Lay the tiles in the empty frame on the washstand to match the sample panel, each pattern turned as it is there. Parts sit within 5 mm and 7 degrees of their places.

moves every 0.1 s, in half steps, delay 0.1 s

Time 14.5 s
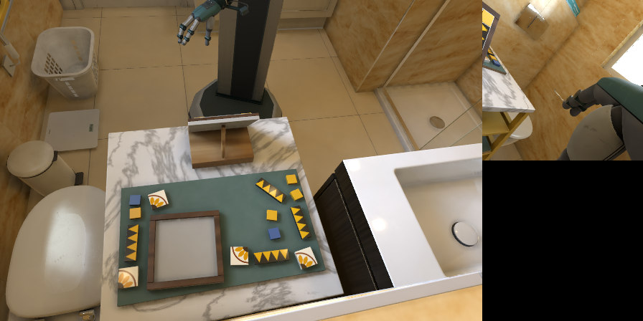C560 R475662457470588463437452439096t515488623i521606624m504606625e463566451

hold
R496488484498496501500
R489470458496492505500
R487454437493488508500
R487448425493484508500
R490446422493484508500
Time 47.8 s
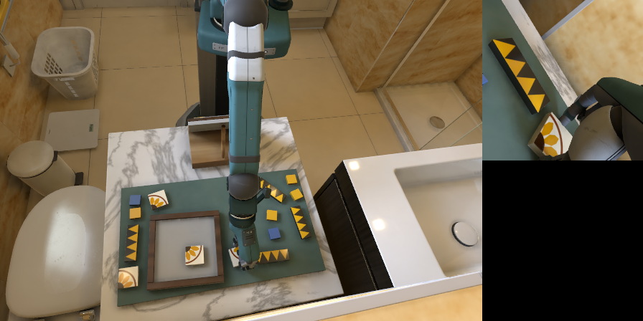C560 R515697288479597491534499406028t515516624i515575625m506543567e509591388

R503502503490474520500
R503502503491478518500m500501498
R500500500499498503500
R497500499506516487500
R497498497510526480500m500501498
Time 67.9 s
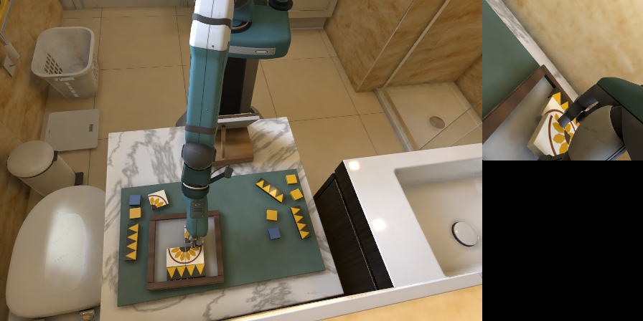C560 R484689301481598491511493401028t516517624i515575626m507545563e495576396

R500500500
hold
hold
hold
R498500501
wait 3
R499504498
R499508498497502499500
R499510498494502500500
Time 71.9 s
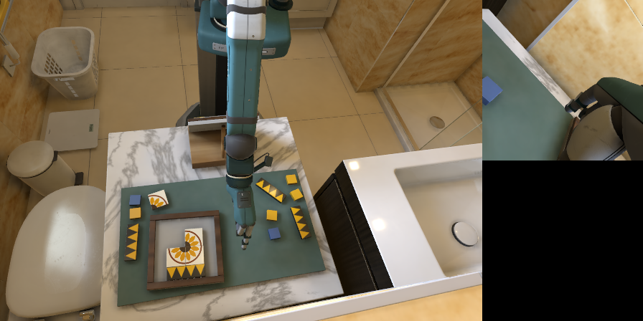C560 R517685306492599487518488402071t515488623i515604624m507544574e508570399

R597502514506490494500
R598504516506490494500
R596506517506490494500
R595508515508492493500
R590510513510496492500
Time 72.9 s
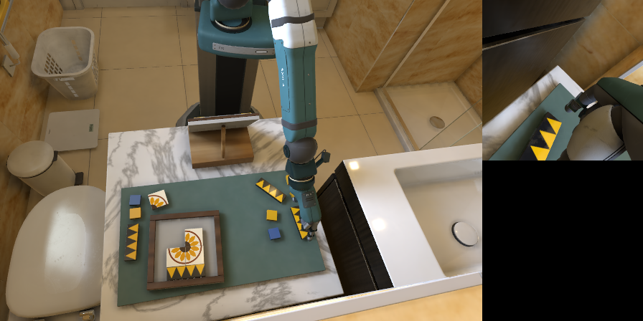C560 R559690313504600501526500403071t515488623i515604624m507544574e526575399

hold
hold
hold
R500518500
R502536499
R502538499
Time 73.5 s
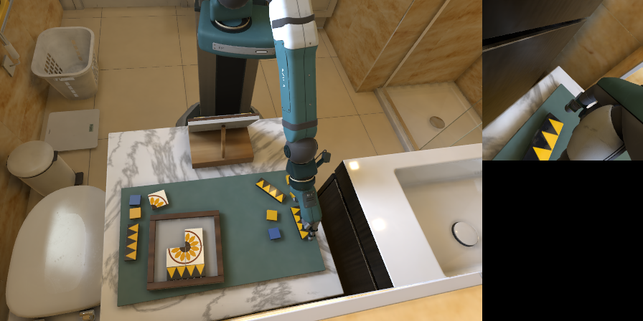C560 R560690313504600500526499403071t515488623i515604624m507544574e527576399

R500526500
R500512500
hold
hold
Rt500505501i500494501
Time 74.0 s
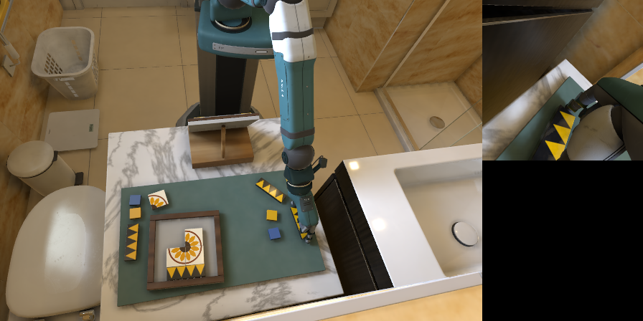C560 R560697313504600501526499403072t515488623i515604624m507544574e528580397

Ri500494501
Rt500506501i500498501
Rt500507502i500499500
Rt500512503i500496501m500500498
Ri500493502m500500497
R501500502500498500500
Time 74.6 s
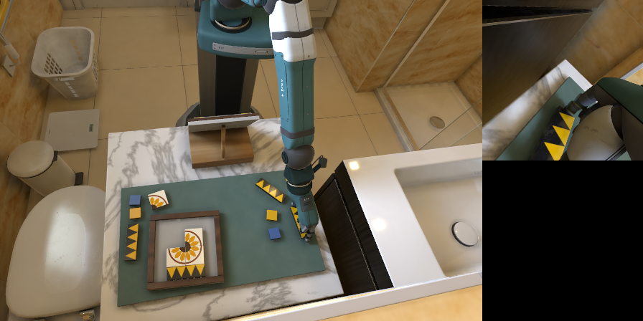C560 R560697313504600500526499403067t515490624i515600625m507544574e528580397

R503500501498488507500m500500497
R504500501495478516500m500500497
R504500501494472519500
R503502501492472520500m500500497
R503502503491472518500
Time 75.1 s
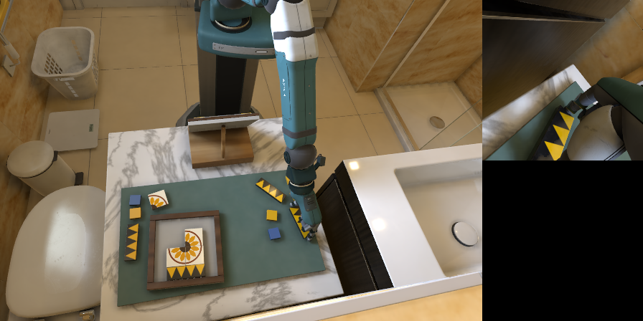C560 R560697313497600498537499407066t516491624i515600625m507544569e528580397

R503502503489472518500t499510502m500500497
R503502503487472519500
R501502504487472517500t498510502m500500497
R501502504487474517500
R501502504488478514500
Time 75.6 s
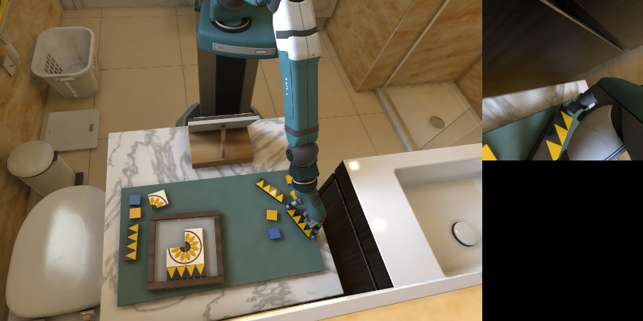C560 R560697313482597485560499420066t516491624i515601625m507544565e530580398

R503502501497494503500m500501498
R502500499508512491500
R499500498512522486500
R499500496514524485500
R496500495511526484500
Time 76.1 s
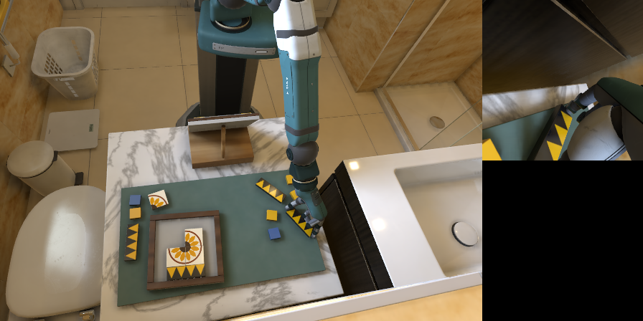C560 R561697314481597483563499422066t514492624i515601625m507545562e530580398

R494498496510524484500
R495482497506514492500t502509502
R491464497503506497500
R465452490500508500500
R436452483500512500500
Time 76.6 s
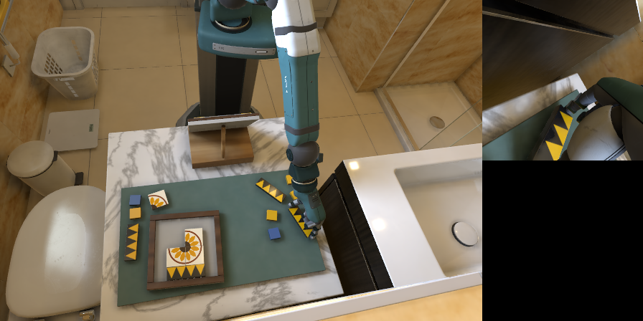C560 R560693313489599493549499413066t515492624i515601625m507545562e528578399

R419462478500514500500
R410476475500516500500
R403486473501516502500
R400490472501516502500
R400494472500518500500
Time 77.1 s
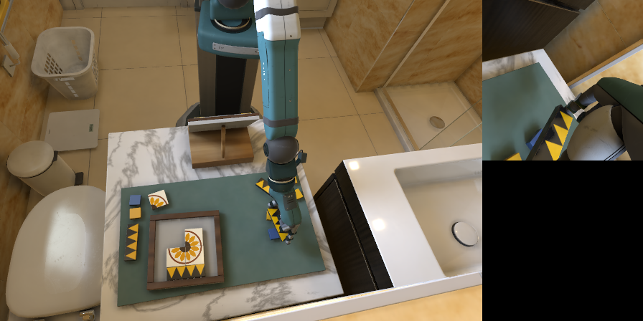C560 R539685307488599494537499407066t516492624i515601625m507545562e518572399

R400498472500518500500
R399502474500518500500
R399502474500516500500
R401508473500516500500
R405514474498516501500
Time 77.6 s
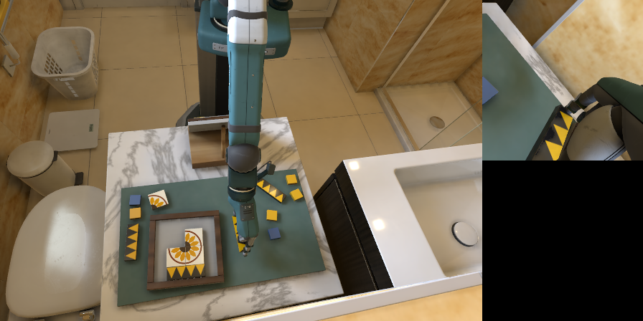C560 R512684300487599497521500402066t516492624i515601625m507545562e507575396

R424518479498512501500
R447522486500508500500
R473514494
R489504499
R496498501498500501500
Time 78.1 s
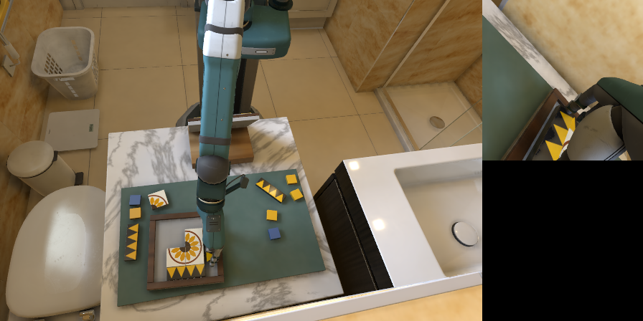C560 R495689295487599498511500401066t516492624i515601625m507545562e499581393

hold
R500500500
R500500500
R500506500
R497512499501498502500
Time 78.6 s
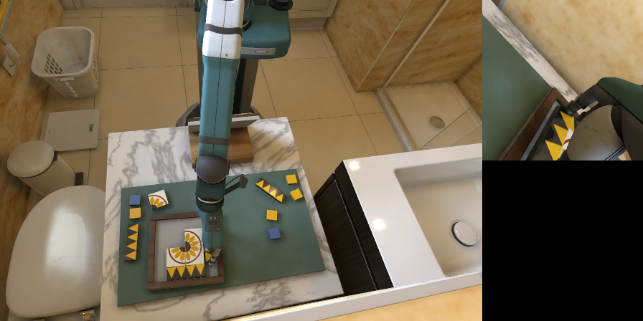C560 R495689295487599498511499401066t516492624i515601625m507545562e499581393

R497512499
R497510499t499509502i500492502
R496506499
hold
R498506501
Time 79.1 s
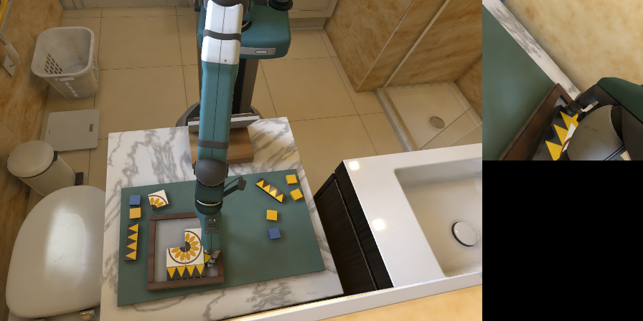C560 R494692295486599498512499401066t515492624i515601625m507545562e499583392

R500512500
R500512500
R500508500t500507502i500494502
Rt500502501i500498501
Rt500499500i500501500
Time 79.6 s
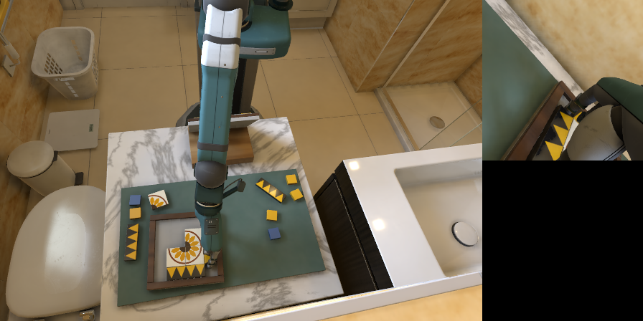C560 R494694295486599498512499401067t515491624i515601625m507545562e499585391

Rt500498499i500504499
Rt500497499
hold
Rm500499503
Ri500501500m500499506
hold
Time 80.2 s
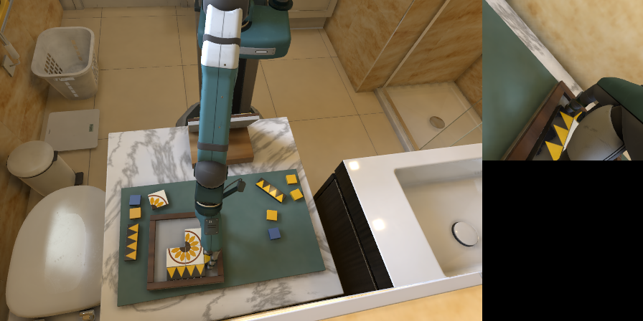C560 R494694295486599498512499401072t515488623i515604624m507545563e499585391

Ri500501500m500500506
Rm499500506
Rm499500505
Rm500500504
Rm500500502
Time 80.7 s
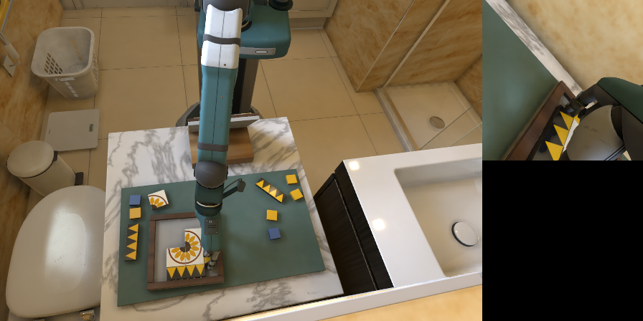C560 R494694295486599498512499401073t515487623i515605624m506544572e499585391

hold
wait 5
R500488500
R503476503t500506502i500491502
R519470513499500498500t500512502i500484502
R539468523499498498500i500484501
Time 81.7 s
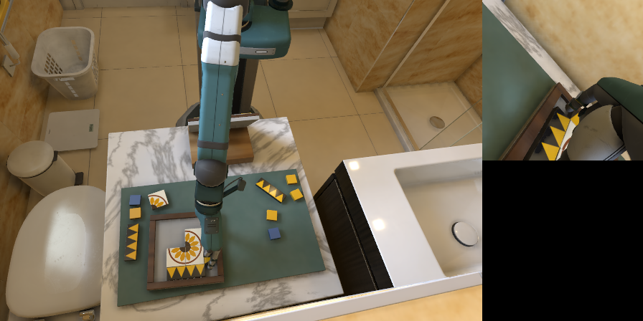C560 R494692295486599498512499401071t515488623i515604624m506544574e499583392

R555476533501494497500t500512500i500489500
R563484538501492497500t500509499i500490499
R566490540501492497500t500509500i500489500
R568494541501492497500t500511500i500488500
R568496541499490498500t500512500i500495500
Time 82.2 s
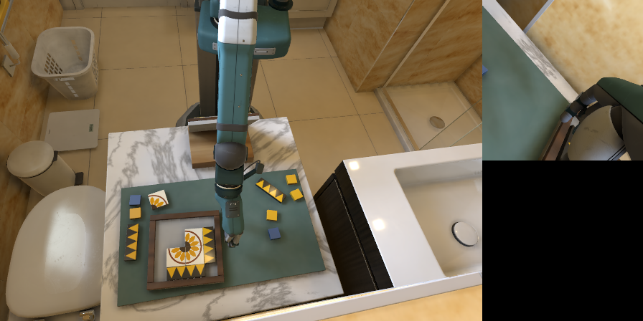C560 R508686304489599497517499401043t515505624i515582625m506544574e505573397

R568496541501490497500t500510500i500496500
R568496541501490497500t500499500i500498500
R568498541501490497500t500501499i500493499m500500498
R568500541501488497500t500499500i500499500m501500500
R570500540501488497500t500506500i500496500m500500499
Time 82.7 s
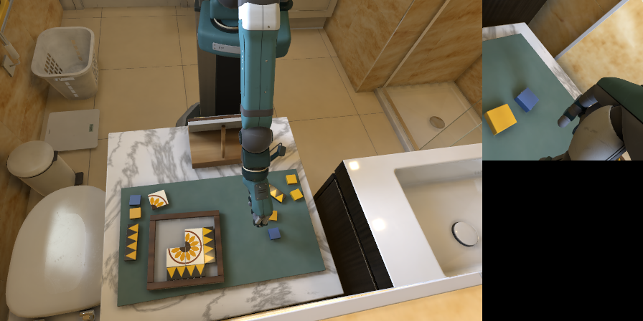C560 R526685315491599496526499403030t515514625i515574625m506544574e513567402

R570502540501488497500t500504500i500503500m500500501
R568502541501488497500i500498500
R568502541501488497500i500502500
R569506543501488497500
R568508541501488497500i500502500
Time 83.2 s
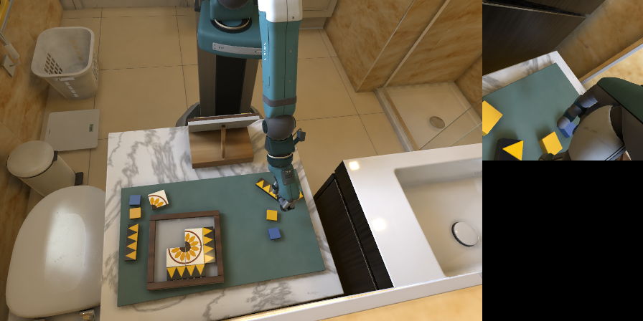C560 R545686326492600496537499407024t515519624i515572625m506544574e520564407

R562510536501490497500
R549512528501494497500
R534516520501496497500
R518510511
hold
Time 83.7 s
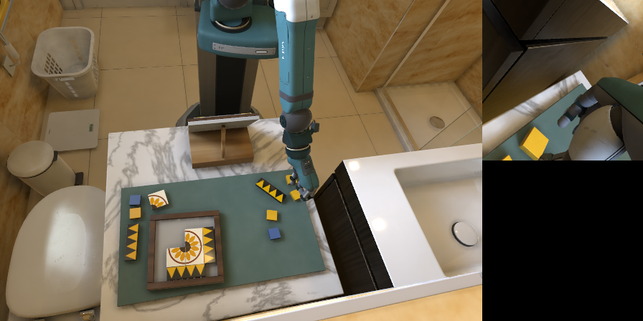C560 R558688334495600496543499410025t515519624i515574625m506544574e527564408

hold
hold
R500518500
R500536500
R499536498
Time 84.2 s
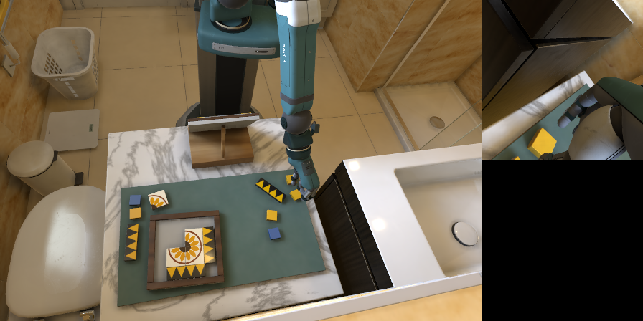C560 R559692335495600496544499410025t515519624i515574625m506544574e528565408

R497526499
R498514501
hold
hold
Rt500505500i500496500
hold
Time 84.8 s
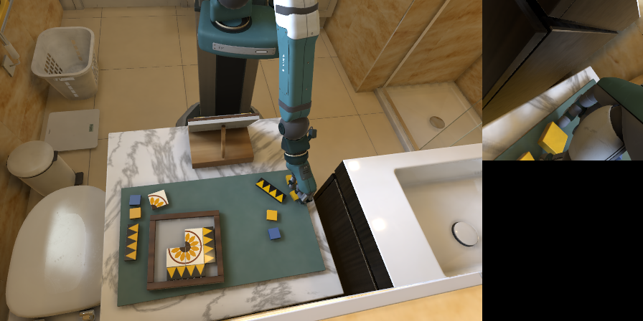C560 R559697335495600496544499410025t515519624i515574625m506544574e529569405

Ri500496500
Rt500504500i500496500
Rt500503500i500496500
Rt500503500i500496500
Rt500504500i499500500
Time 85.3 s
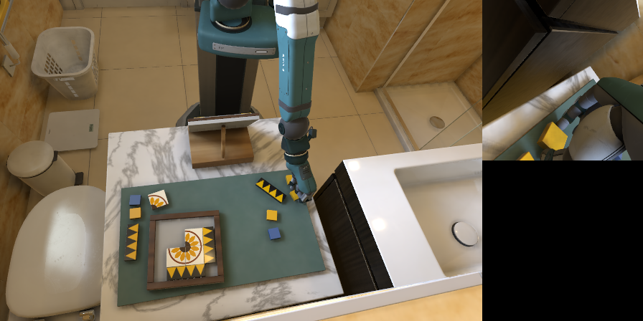C560 R559697335495600496544499410016t515525624i516569625m506544574e529569405

Rt500502500i500498500
Rt500505499i500494499m500500498
Rt500506498i501491498m500500497
R500498500t500508498i501490498m500500497
R499480498m500500497
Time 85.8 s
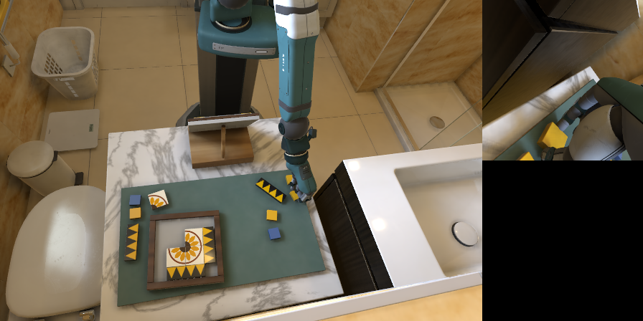C560 R559697335495600496544499410014t515526624i515567625m506544572e529569405

R494460496m500500497
R471454476498506501500i501492498m500500497
R446458450499510503500m500500497
R431470436501512502500
R423480433501514502500m500500497
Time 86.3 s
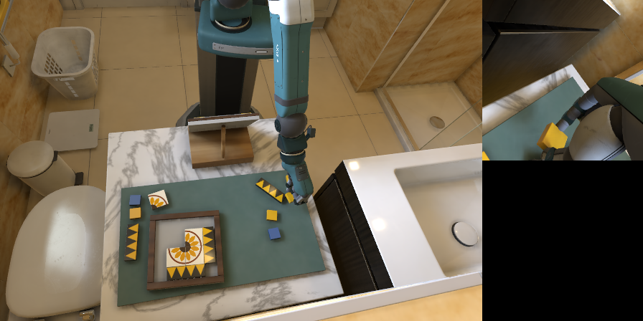C560 R551687328494600496539498408014t515526624i515567625m506544567e524565407

R421488431499516503500
R420492429499514503500m500500497
R420494429499514503500
R418494430498514501500
R418496430498514501500m500501499
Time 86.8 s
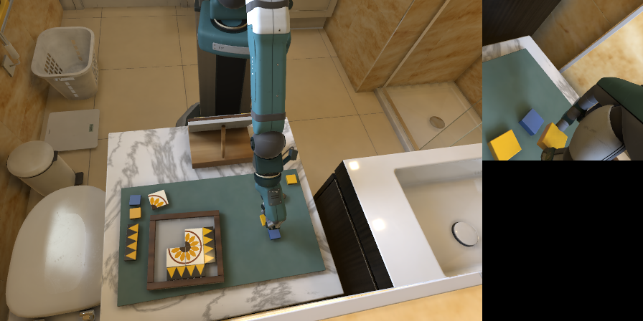C560 R531684309492600497526499403014t515526624i515567625m507544564e515570401

R418500430499512503500
R420504429499512503500
R420506429499512503500
R420508429499510503500
R423512433499508503500
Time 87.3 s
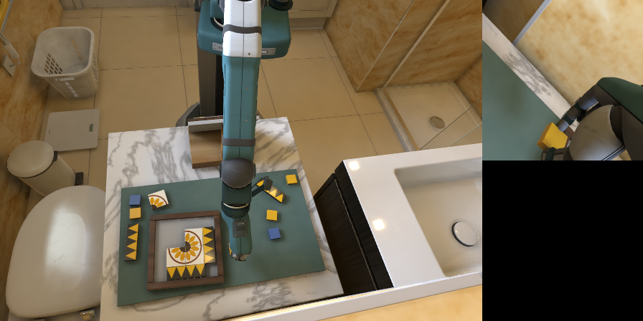C560 R509685289490599498515499401015t515526624i515567625m507545563e506581392

R438518447497506503500
R455520464
R477514482
R492504494498500501500
hold
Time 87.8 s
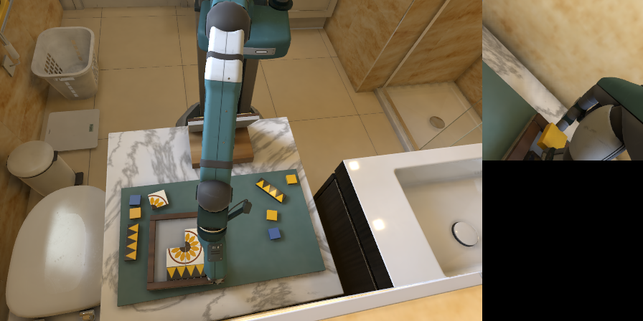C560 R497689279488599498511499401015t515526624i515567625m507545563e500596387

hold
R502508499
R502514499
R500512500
R497510503
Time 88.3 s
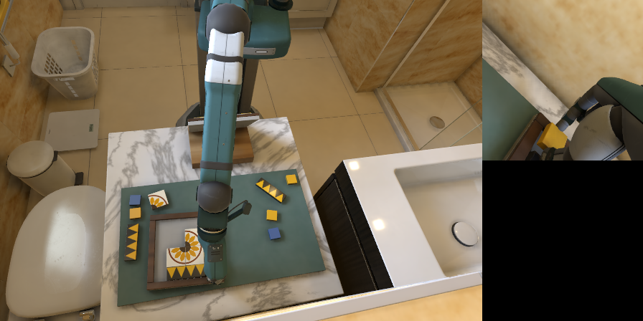C560 R497690278488599497511498401015t515526624i515567625m507545563e500597386

R497506503
R497502503503500501500
R497504499511500501500
R498506494519500500500t501506499i501494499
R499504496515500499500t500502500i500498500
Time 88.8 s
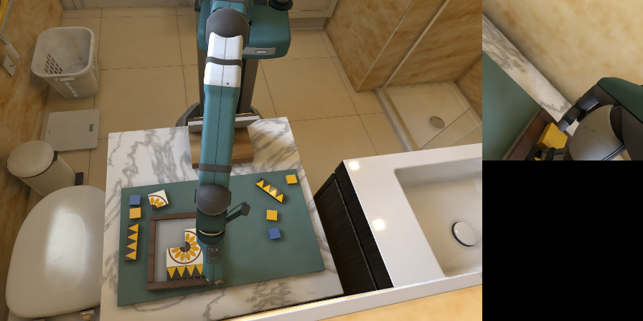C560 R496692279488599502511504401015t515526624i515567625m507545563e500599386

Rt500499500i500501500
Rt500497500i500503500
Rt500496500i500504500
Rt500497500
Ri500503500
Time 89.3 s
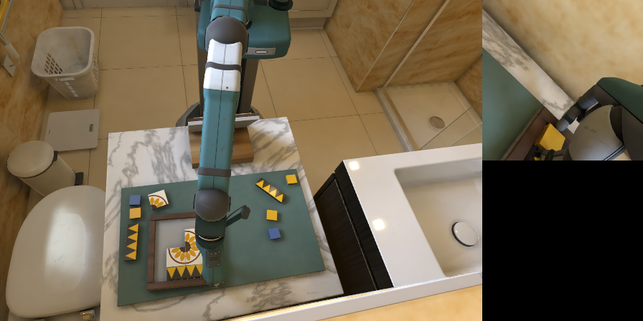C560 R496692279488599507511508401019t515523624i515569625m507545563e500603385

Ri500503500
hold
hold
Ri500502500
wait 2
R499490503501506496500
R494480506499514492500t500494500i500509500m500499502
R482478516498522488500t501488500i500513500m500499506
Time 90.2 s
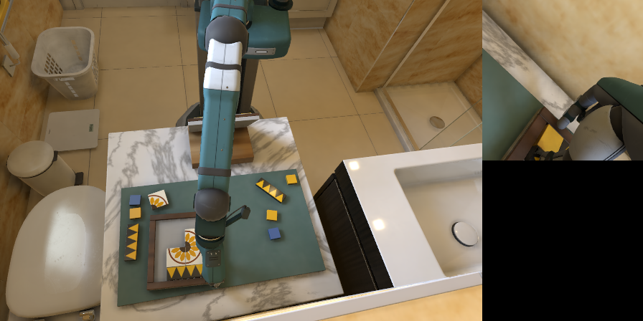C560 R496691279489599507509508401022t515522624i515572625m507545563e500602385

R473482528499528485500i500511500m500498507
R464486537499532484500m500499507
R456488546499532485500t500497500i500501500m500500506
R452490553498530486500
R448492559498532486500
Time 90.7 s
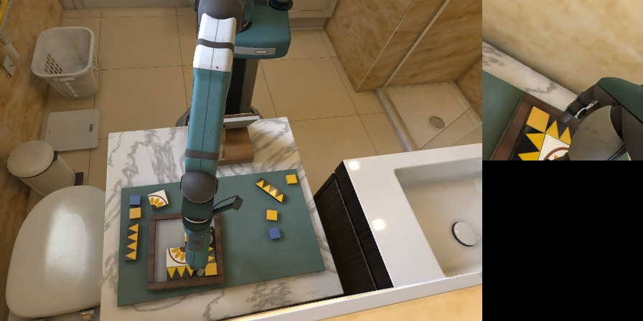C560 R490687286503600506487506401038t515510624i515584625m506543571e496589389

R445496564496532487500
R443498565496532487500
R441498565496532487500
R442500567494530489500
R442502567494530489500
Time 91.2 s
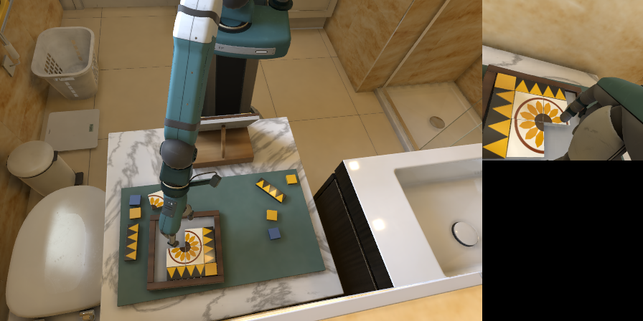C560 R475685304518598498456506410039t515510624i515584625m506543574e489575398

R442502567492532488500
R444504567492532488500
R445508564490530489500
R450512559490530489500
R454514553488530489500
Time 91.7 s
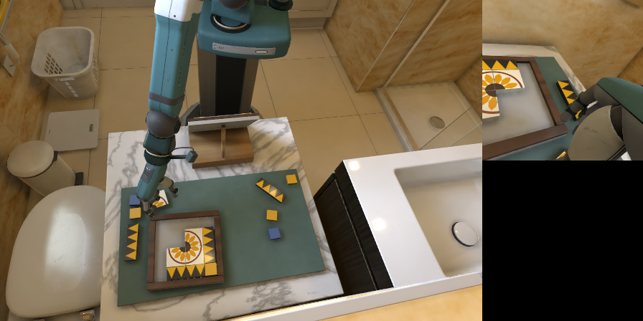C560 R460686321526595482432505427039t515510624i515584625m506543574e482567406

R464518543486528490500
R476520531484526490500
R487514517489516493500
hold
hold
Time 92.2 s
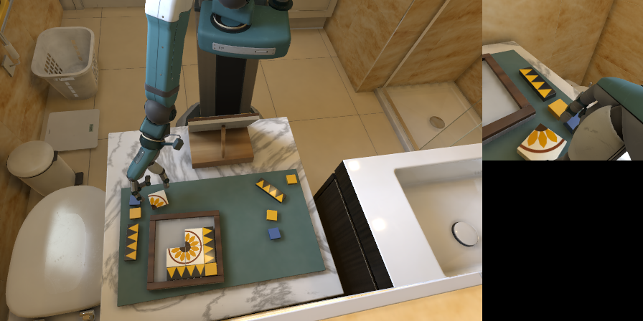C560 R453690331529589464417504444039t515510624i515584625m506543574e477567407

hold
R504516494500498500500
R508532487
R510532486500498500500
R510524491500498500500
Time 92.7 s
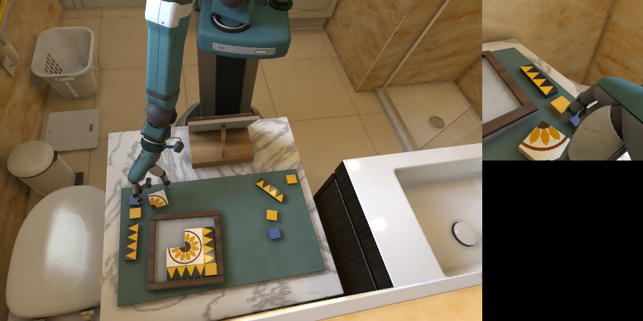C560 R453694329529589465417505444039t515510624i515584625m506543574e477570405

R505514496
hold
hold
R502502499t500505500i500495500
Ri500494500
Rt500505500
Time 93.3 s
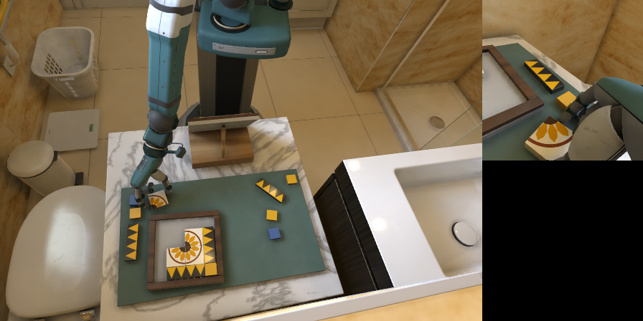C560 R454697328529589465418504443038t515510624i515583625m506543574e477572403

Rt500504500
Rt500499500i500495500
Rt500498500
hold
Ri500495500
hold
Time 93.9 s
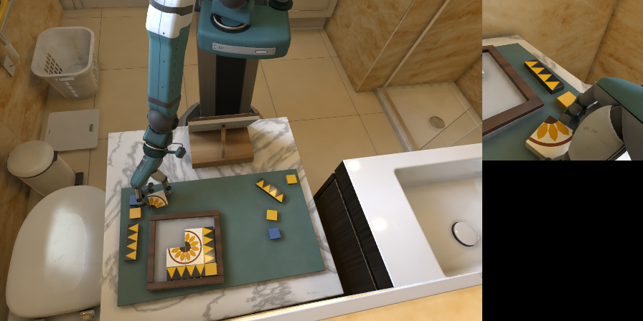C560 R454697328529589465418504443033t515512625i516578626m506543574e477572403

hold
Rt500502500i500499500
Rt500506499i500495499m500500499
Rt500509499i500492499m500500497
hold
R502498499t500507500i500491499m500500497
R502484499m500500497
R506470492500498500500t501507499i501491499m500500497
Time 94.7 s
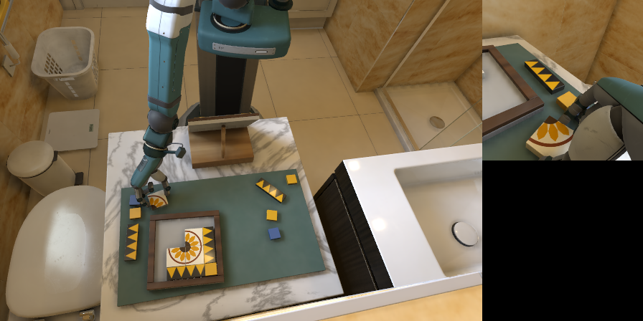C560 R454697328529589465418504443029t515516624i515576625m507543571e477572403

R522462472500494500500t501508499m500500497
R543464450502488499500m500500497
R561472442500486500500
R575480446500484500500m500500497
R583488452500482500500
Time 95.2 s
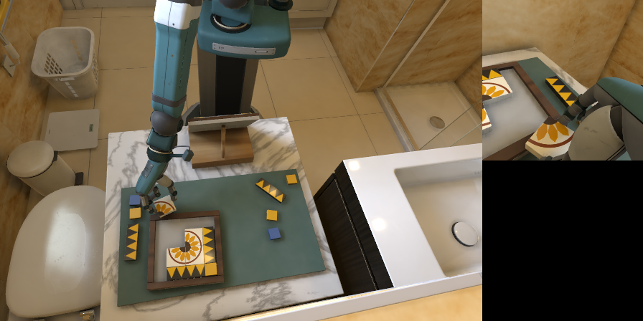C560 R463689319532589467422505437029t515515624i515575625m507543566e482569404

R586492455500482500500
R589496458500484500500m500501498
R591498462499484498500
R594502465498484501500
R593506470498484501500
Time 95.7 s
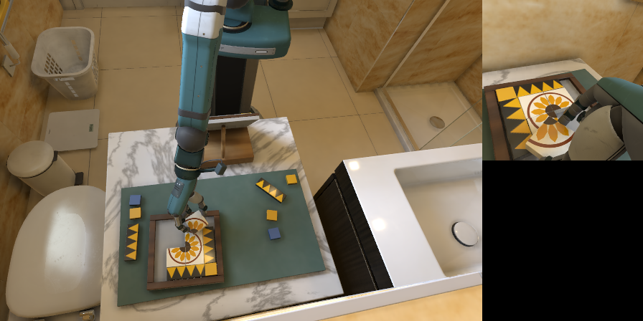C560 R486687308537589473434505425029t515515624i515575625m507544563e493571400

R591512476500484500500
R588520486500484500500
R567524499500488500500
R542524512499494498500
R519514513
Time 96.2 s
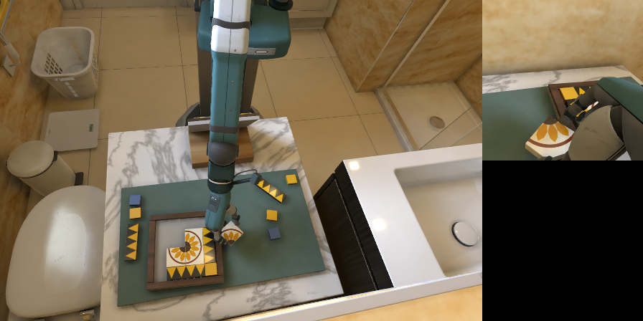C560 R509691303540589479445505417030t515515624i515575625m507544563e502576396

hold
hold
hold
R500510500
R500518500
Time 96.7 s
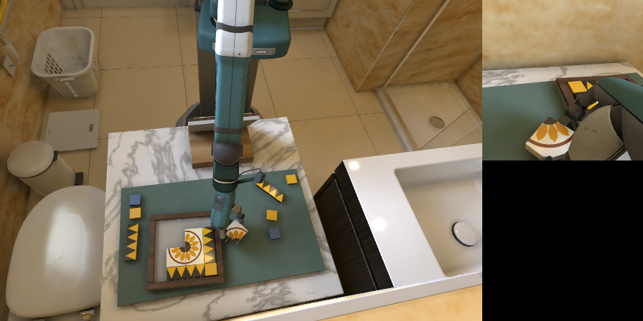C560 R511693304540589479446505416030t515515624i515575625m507544563e503576395

R500520500
R500514500501498502500
R501506497505488509500
R503500497510478518500
R503500497511474520500
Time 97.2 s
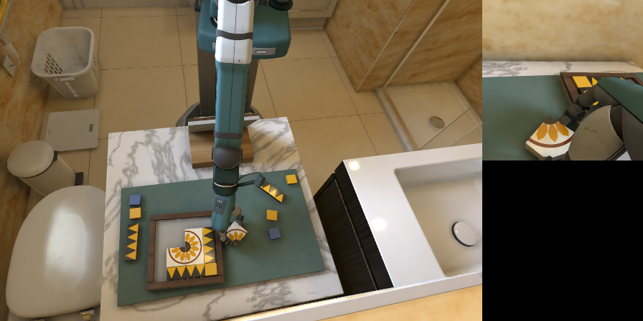C560 R511697304537591483450504413030t515515624i515575625m507544563e503579394

R503500497509474520500
R505500496509472520500
R505500496509472520500
R506500498506472519500
R506500500504472520500
